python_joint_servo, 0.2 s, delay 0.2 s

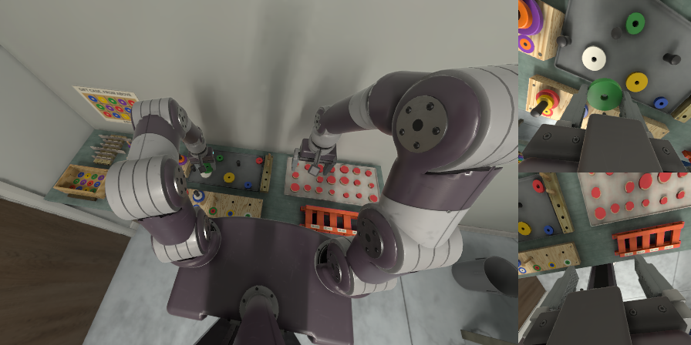R joints -16 11 5 127 0 37 16, 345 -106 319, 0 0 -100, 0 -100 0, 94. L joints 20 16 69 69 0 26 -5, 398 313 120, 0 0 -100, 26 -97 0, 53. Torso joints 836. Base. Camera 6 11 873, 47 7 -88, 16 -99 0
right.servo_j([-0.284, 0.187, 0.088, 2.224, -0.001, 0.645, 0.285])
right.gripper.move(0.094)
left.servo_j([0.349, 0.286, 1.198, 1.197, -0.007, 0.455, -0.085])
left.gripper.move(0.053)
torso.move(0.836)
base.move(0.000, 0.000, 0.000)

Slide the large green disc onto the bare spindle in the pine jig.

right.servo_j([-0.284, 0.187, 0.088, 2.223, -0.001, 0.644, 0.284])
left.servo_j([0.290, 0.075, 1.352, 1.452, 0.011, 0.263, -0.333])
left.gripper.move(0.043)
